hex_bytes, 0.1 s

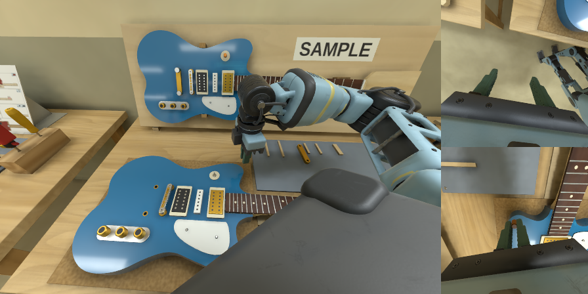R 78 356 309, 1 100 0, 20 0 -98, 11. L -464 272 -92, 0 100 -1, 100 0 -8, 70. Base. Head -32 45. Camera 1304, 0 71 71, 100 0 0

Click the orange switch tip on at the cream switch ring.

6CA813812800800800FFF8008008008008008005F2800800800800800
